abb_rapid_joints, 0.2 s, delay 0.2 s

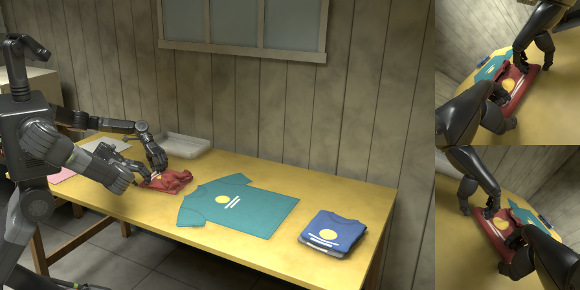R joints 48 -4 -89 86 -2 -108 104, 415 78 23, 22 -10 -97, 89 -38 25, 38, tips 15 20 124, 21 74 125, 4 73 125, -12 74 122, -28 76 109. L joints 51 37 -61 65 111 -59 -78, 516 160 22, 3 -24 -97, -14 96 -25, 38, tips 15 -21 124, 21 -74 126, 4 -73 126, -12 -74 122, -28 -76 110. Torso joints 337. Base. Camera -60 -1549 905, 43 81 -39, 88 -48 -2
T_ROB_R: MoveAbsJ [48.1,-4.1,-89.0,85.9,-1.9,-108.1,104.0], vmax, fine, tool0;
T_ROB_R: g_MoveTo 37.9;
T_ROB_R: Set_thumb [15.2,20.4,123.9];
T_ROB_R: Set_index [20.7,73.6,125.1];
T_ROB_R: Set_middle [4.1,72.9,125.3];
T_ROB_R: Set_ring [-12.4,74.0,121.5];
T_ROB_R: Set_little [-27.9,75.8,109.2];
T_ROB_L: MoveAbsJ [50.9,37.0,-60.8,65.3,111.5,-59.4,-78.0], vmax, fine, tool0;
T_ROB_L: g_MoveTo 37.9;
T_ROB_L: Set_thumb [14.8,-20.5,124.3];
T_ROB_L: Set_index [21.0,-73.5,125.6];
T_ROB_L: Set_middle [3.9,-73.3,125.8];
T_ROB_L: Set_ring [-12.2,-73.8,121.5];
T_ROB_L: Set_little [-27.6,-75.7,109.5];
Set_torso [336.6];
Set_base [0.0,0.0,0.0];

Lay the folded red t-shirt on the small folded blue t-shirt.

T_ROB_R: MoveAbsJ [48.1,-3.9,-88.9,85.7,-1.9,-107.6,103.9], vmax, fine, tool0;
T_ROB_R: g_MoveTo 27.8;
T_ROB_R: Set_thumb [15.2,24.4,123.9];
T_ROB_R: Set_index [20.7,67.8,125.1];
T_ROB_R: Set_middle [4.1,65.7,125.4];
T_ROB_R: Set_ring [-12.4,66.7,121.5];
T_ROB_R: Set_little [-27.5,68.4,109.2];
T_ROB_L: MoveAbsJ [51.0,36.6,-60.9,65.1,111.2,-59.1,-77.7], vmax, fine, tool0;
T_ROB_L: g_MoveTo 24.5;
T_ROB_L: Set_thumb [14.9,-26.7,124.3];
T_ROB_L: Set_index [21.0,-64.5,124.7];
T_ROB_L: Set_middle [3.9,-64.2,124.9];
T_ROB_L: Set_ring [-12.2,-66.4,121.5];
T_ROB_L: Set_little [-27.7,-69.8,109.5];
